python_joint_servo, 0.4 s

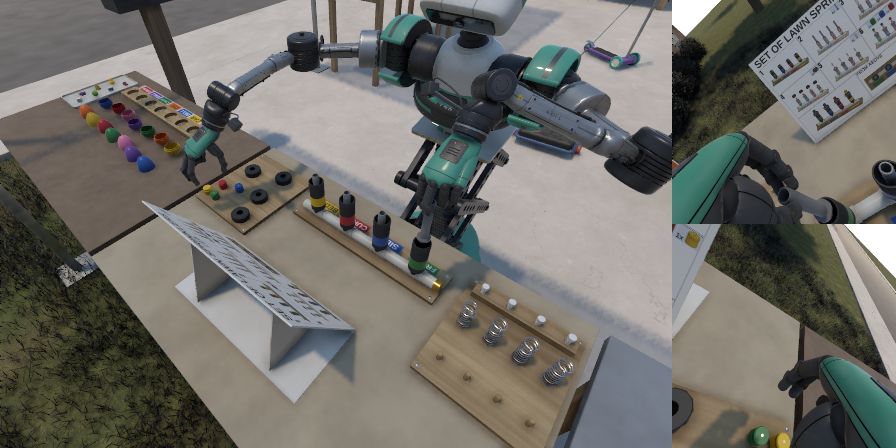R joints 103 56 -91 69 -109 57 -149, 691 -412 105, 0 -2 -100, 97 -22 0, 68, tips 15 6 124, 24 88 126, 6 89 125, -10 40 66, -21 39 60. L joints 103 56 -66 115 69 -92 55, 531 182 243, -1 0 -100, -100 -1 1, 11, tips 16 -32 125, 24 -57 125, 6 -59 125, -10 -41 60, -21 -40 55. Torso joints 179. Base. Camera 991 375 699, -48 -48 -73, -67 74 -3
right.servo_j([1.797, 0.970, -1.589, 1.198, -1.894, 1.002, -2.597])
right.gripper.move(0.068)
right.move_thumb(0.015, 0.006, 0.124)
right.move_index(0.024, 0.088, 0.126)
right.move_middle(0.006, 0.089, 0.125)
right.move_ring(-0.010, 0.040, 0.066)
right.move_little(-0.021, 0.039, 0.060)
left.servo_j([1.790, 0.972, -1.155, 2.002, 1.208, -1.608, 0.960])
left.gripper.move(0.011)
left.move_thumb(0.016, -0.032, 0.125)
left.move_index(0.024, -0.057, 0.125)
left.move_middle(0.006, -0.059, 0.125)
left.move_ring(-0.010, -0.041, 0.060)
left.move_little(-0.021, -0.040, 0.055)
torso.move(0.179)
base.move(0.000, 0.000, 0.000)

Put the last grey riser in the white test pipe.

right.move_index(0.024, 0.089, 0.126)
right.move_ring(-0.010, 0.041, 0.066)
right.move_little(-0.021, 0.039, 0.059)
left.servo_j([1.733, 0.998, -1.172, 2.029, 1.174, -1.559, 0.974])
left.gripper.move(0.000)
left.move_thumb(0.017, -0.038, 0.123)
left.move_index(0.023, -0.054, 0.124)
left.move_middle(0.006, -0.056, 0.124)
left.move_ring(-0.010, -0.041, 0.061)
